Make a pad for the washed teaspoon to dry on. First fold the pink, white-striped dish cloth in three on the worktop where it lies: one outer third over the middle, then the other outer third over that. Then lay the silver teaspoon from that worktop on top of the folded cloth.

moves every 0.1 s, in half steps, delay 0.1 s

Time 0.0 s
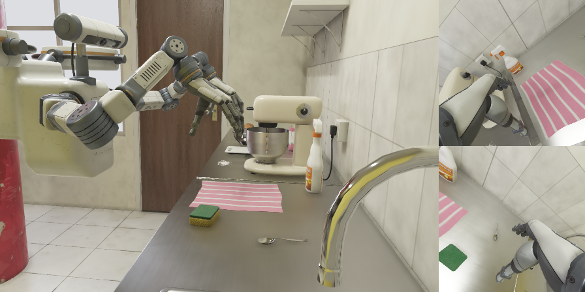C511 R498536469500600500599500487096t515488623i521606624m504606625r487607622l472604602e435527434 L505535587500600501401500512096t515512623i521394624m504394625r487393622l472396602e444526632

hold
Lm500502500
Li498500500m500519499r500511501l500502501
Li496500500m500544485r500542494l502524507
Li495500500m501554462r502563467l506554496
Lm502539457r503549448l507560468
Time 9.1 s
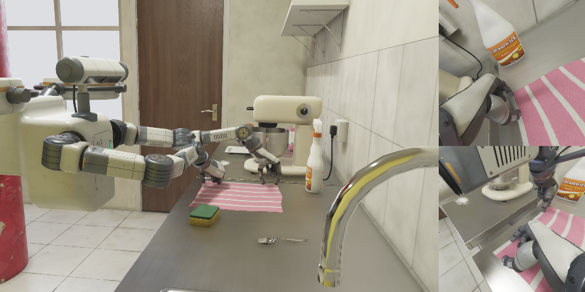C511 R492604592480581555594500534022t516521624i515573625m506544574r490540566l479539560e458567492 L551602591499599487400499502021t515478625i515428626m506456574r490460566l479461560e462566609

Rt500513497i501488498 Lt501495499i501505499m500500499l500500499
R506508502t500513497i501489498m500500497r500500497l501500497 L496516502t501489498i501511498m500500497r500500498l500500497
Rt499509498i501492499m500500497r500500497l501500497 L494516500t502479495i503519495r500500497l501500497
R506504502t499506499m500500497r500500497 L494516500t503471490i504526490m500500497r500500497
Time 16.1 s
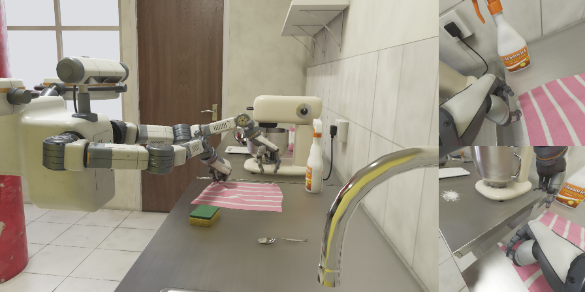C511 R499604596484588545595502531000t517539623i517553623m507545563r490542557l478542551e457561503 L550590592499597475400499498022t515479624i516428625m507456574r490460566l479461560e461562611

R501492493504500501500
R501480487509500502500
R499472486510500504500t499504499i500497499
R498474487510500504500t500502499i500498499r499501499
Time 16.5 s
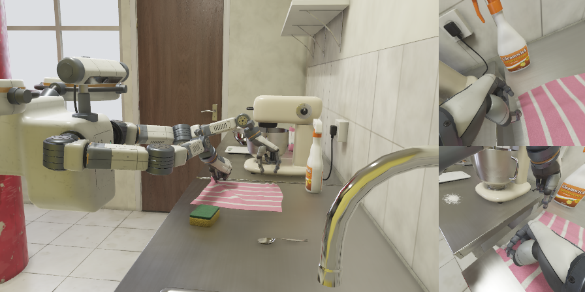C511 R499600594483586549595502531000t516541622i517552623m507545563r490542557l478542551e458561499 L550590592499597475400498498022t515479624i516428625m507456574r490460566l479461560e461562611

R500484492t500504499i500496499
Rt499499502i499503502m499499511r500497510l501497508
hold
Rt500501502i500500502
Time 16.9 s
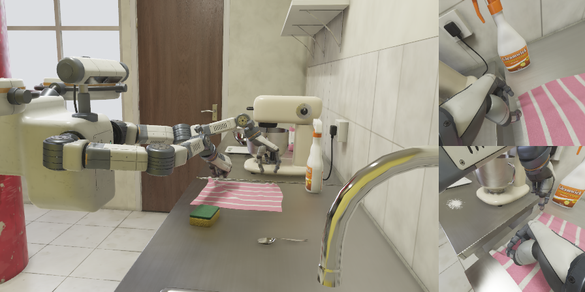C511 R499598593482584551595502531000t515540624i516555625m506544572r490540564l479539558e458560497 L550590592499597475400498498022t515479624i516428625m507456574r490460566l479461560e461562611

Rt500504501i500497501m500500503l500500502
Rt500503500i501495500
Rt500507498i501493498m501500500r500501499
Rt501510497i502490497m500500497r500501498l500500498
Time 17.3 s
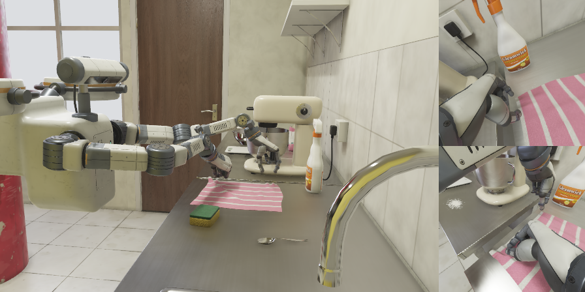C511 R499598593482584551595502531000t515542625i517553626m506544574r490540566l478539559e458560497 L550590592499597475400498498022t515479624i516428625m507456574r490460566l479461560e461562611

Rt501506498i501495498r500500497l501500497
Rm500500497r500500497
Rt500504499i500496499l500501499
Rt500502499i499500500m500500501r500500501l500500501
Ri500501500r500500502l500500502
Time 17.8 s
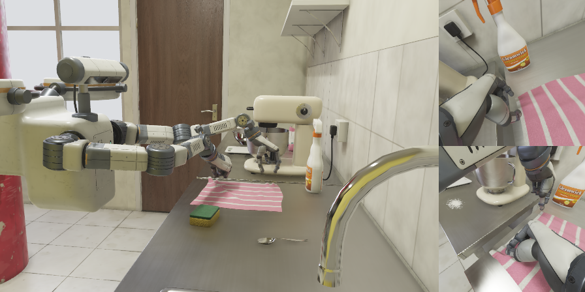C511 R499598593482584551595502531000t515540625i517551626m506544571r490540563l479539557e458560497 L550590592499597475400498498022t515479624i516428625m507456574r490460566l479461560e461562611

Rt501505498i501496499
Rt501506498m500500499r500500499l501500500
Rt500505498i500497499m500500499r500500499l500500499
Rt501506498i501496499m500500499r500500499
Rm500500499r500501498l500501498
Rt501506498i501497499
Rm500500498
Rt500505498
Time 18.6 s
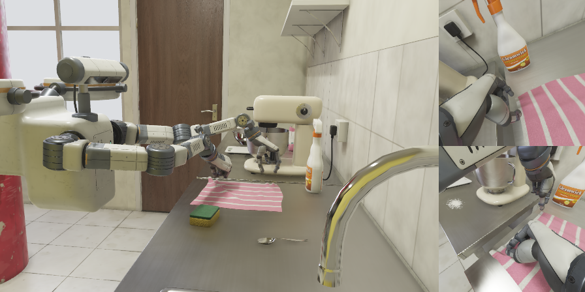C511 R499598593482584551595502531000t515540625i518551625m506544569r490541562l479540556e458560497 L550590592499597475400498498022t515479624i516428625m507456574r490460566l479461560e461562611

Rt500503499i500500499m501500500
Rm500500502r500500501l500499501
Rm500500503r500499502l500499502
Rt500503499i500501500r500499502
Ri500502500m500500502r500500502l501500502
Rt500503499
Rr500500501
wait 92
L498514496503504500500
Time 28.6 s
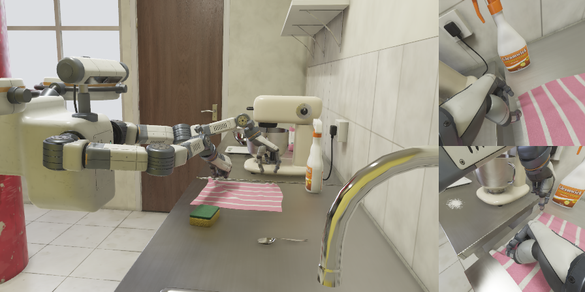C511 R499598593482584551595502531000t514539625i518550625m506544573r490540565l479539559e458560497 L550590592499597475400498498022t515479624i516428625m507456574r490460566l479461560e461562611

L498528490503510500500
L500528492503510500500
hold
hold
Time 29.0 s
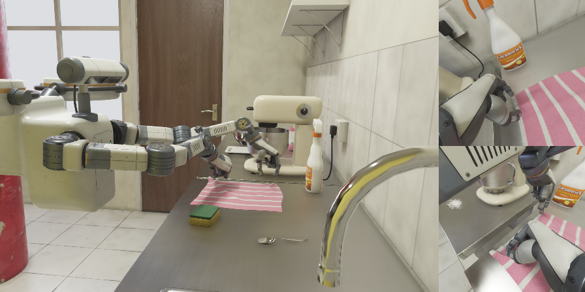C511 R499598593482584551595502531000t514539625i518550625m506544573r490540565l479539559e458560497 L550595591498597477400499504022t515479624i516428625m507456574r490460566l479461560e461564611

hold
L500500500
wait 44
R500492500t500502499i500503501 L500512497503504500500
R497486500t500495500i499510502 L498524493503506500500
R497486500t500484500i498520502m500500501r500500501l500500501 L497528495503504500500
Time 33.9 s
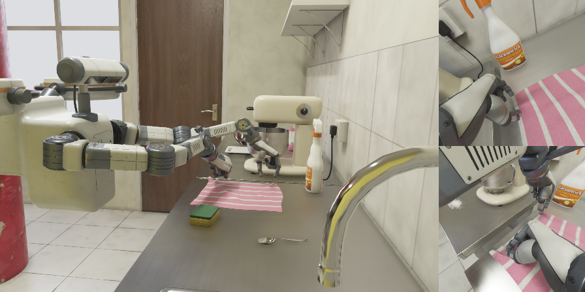C511 R499597593482584551595502531000t515539624i518552626m506544573r490540565l479539559e458560497 L550597590498598479400499506022t515479624i516428625m507456574r490460566l479461560e461565611

R497490500t500478500i498523501 L499526499
R497492500i498520499 L500524500
R497494500 L500524500
Rt500498499i499504498
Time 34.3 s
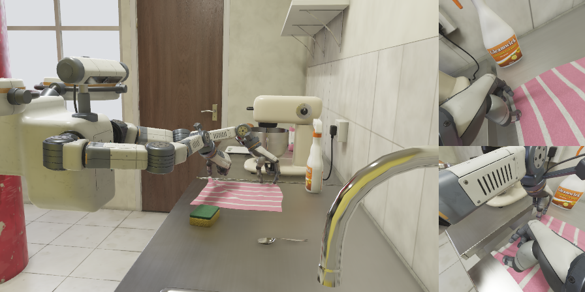C511 R498595593482584551595502531026t514518624i515575627m506544574r490540566l479539560e459559497 L549602590497598479400499507022t515479624i516428625m507456574r490460566l479461560e461568611

R500498500 L500508500
L500508500i499499500
Rt500500501 Li499498501
Ri500499500
L497512500t501488498i501510498m500500499r500500499l500500499
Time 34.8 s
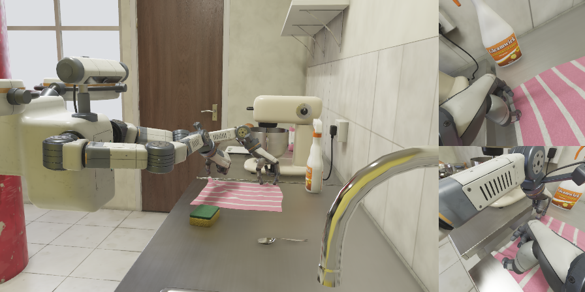C511 R498595593482584551595502531028t514517624i515576626m506544574r490540566l479539560e459558497 L549602590498598479400499507022t515479624i515429625m507456574r490460566l479461560e461568611

Rt500501500 L496514502t502476494i503522494m500500497r500500497l500500497
Ri500499500 L493514502t503469489i505530488
Lt502476491i504522491m500500497r500500497l501500497
L494506500m500500497r500500497l501499497
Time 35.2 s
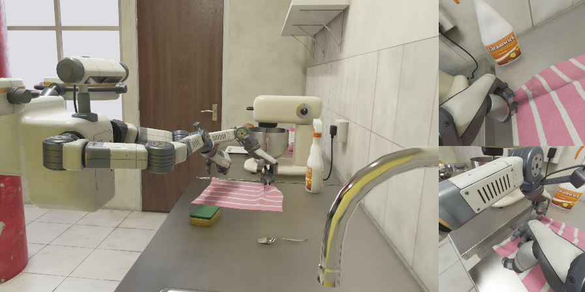C511 R498595593482584551595502531026t515518625i515575626m506544574r490540566l479539560e459558497 L549603590498598479400499507000t518460620i525447621m507456571r490460562l479461556e460569612

Li495514494m500500497
L496504502i492509496m500500497r500500497l500500498
L496504502t505487495i495513494m500500497l500500498
L493506502t508485494i501519491m500500497r499499497
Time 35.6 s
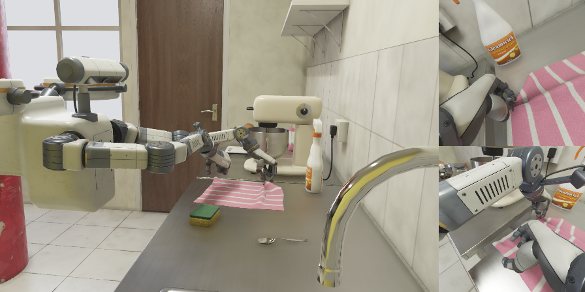C511 R498595593482584551595502531026t515518625i515575626m506544574r490540566l479539560e459558497 L548603590498598479400499507000t509455618i518447622m507456567r491460559l479461553e459569613

Lt509484494i503520491m500500497l500499498
L495508503t509483493i503520490m500500497
L493508502t509481492i503521489m500499498r500499499l500499499
Ll500499499
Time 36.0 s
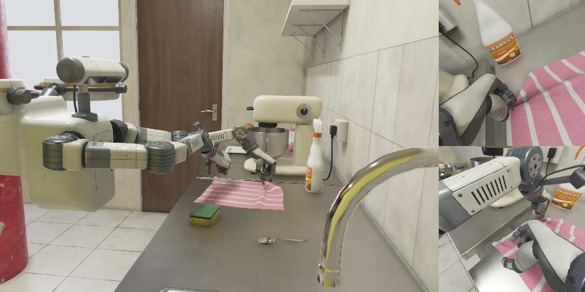C511 R498595593482584551595502531026t515518625i515575626m506544574r490540566l479539560e459558497 L547603590498598479400500507000t508456619i517448622m507456563r490459557l479459552e458569614

Li504522489r500499499
Lr500499499
Lt510480491r500499499l500499500
Lt510479491i504523488
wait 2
L499504501t510478490
L499498501i504524487
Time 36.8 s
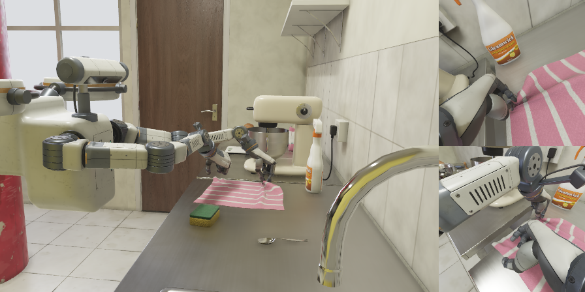C511 R498595593482584551595502531026t515518625i515575626m506544574r490540566l479539560e459558497 L547603590498598479400499507000t508456620i518448623m507455563r490457556l478458551e458569614

L499494499
L500488497
L500482494t510477490
L498482493
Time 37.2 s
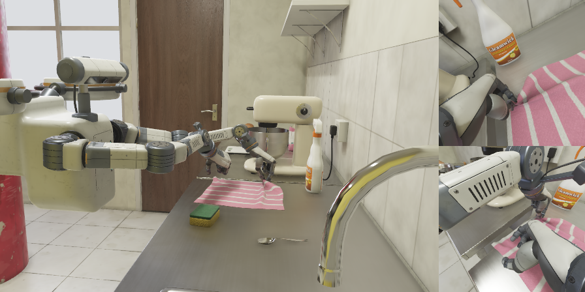C511 R498595593482584551595502531026t515518625i515575626m506544574r490540566l479539560e459558497 L546601590497598480400499507000t508456621i518448623m507455563r490457556l478458551e459568614

L500482492t510477489i504524486
L500484492i504525486
L500490494t510477489
hold
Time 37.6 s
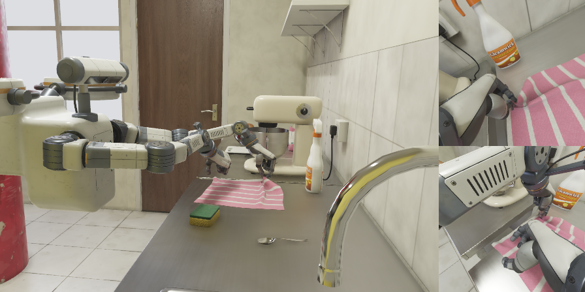C511 R498595593482584551595502531026t515518625i515575626m506544574r490540566l479539560e459558497 L546597588497598480400499507000t508455621i518448624m507455563r490457556l478458551e459567614

hold
hold
R500500482496504499500t500501500i500499500
R503500460493508499500
R506500433489510498500
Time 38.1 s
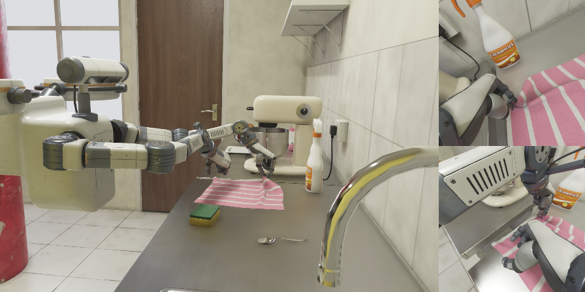C511 R498595590483585550596502529026t515518625i515575626m506544574r490540566l479539560e459557493 L546597588497598479400499507000t508455621i518448624m507455563r490457556l478458551e459567614

R509500414483514498500t500501500
R510500402480516495500
R510500396479518497500
R509502393479518497500
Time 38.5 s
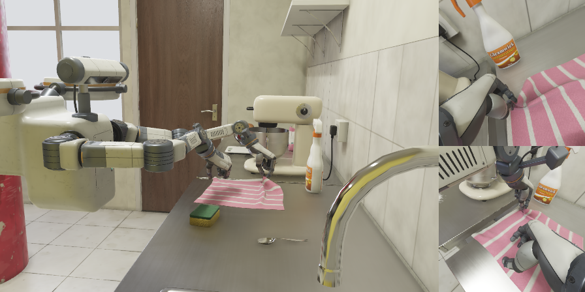C511 R501595571490591541598502518025t515519625i515575626m506544574r490540566l479539560e459553480 L546597588497598479400499507000t508455621i518448624m507455563r490457556l478458551e459567614

R510502396479518497500
R509502409480516498500
R508504424483514498500
R506516449490508499500
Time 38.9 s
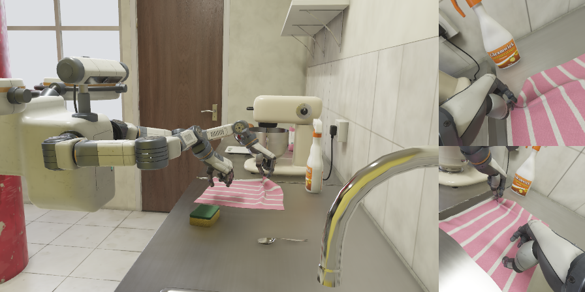C511 R503596549497596528600502505025t515519625i515575626m506544574r490540566l479539560e457549469 L546597588497598479400499507000t508455621i518448624m507455563r490457556l478458551e459567614

R503526473494504500500
R501534490
R500534497
R498524493 L498500496497500500500
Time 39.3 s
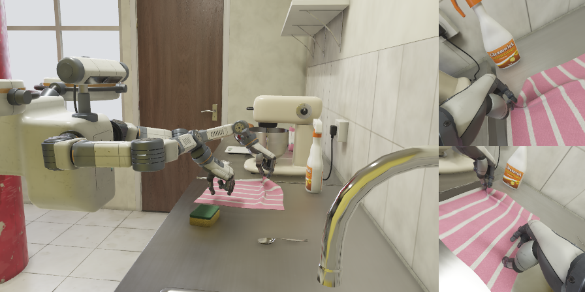C511 R503601544498597524600502502025t515519625i515575626m506544574r490540566l479539560e456551466 L546597588497598479400499507000t508455621i518448624m507455563r490457556l478458551e459567614

R495514488 L498500490
R492506479 L499500486494498500500
R487506472 L499502480492498500500
R487506470 L499502477489498501500
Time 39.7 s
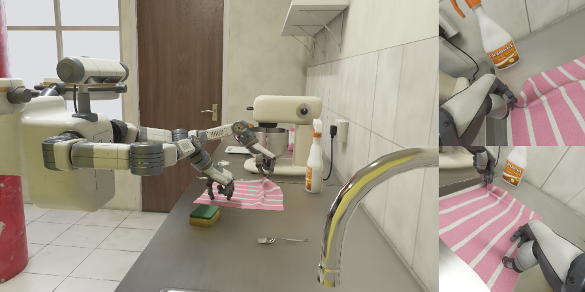C511 R502603540498597524600501502025t515519625i515574626m506544574r490540566l479539560e455552462 L546597586498597476400499506000t508455621i518448624m507455563r490457556l478458551e459568613

R487506470 L499500477489498501500
R488506468 L499500477492498500500
R487504470i499499500 L499500477492496500500
R490502475 L499500483492496500500
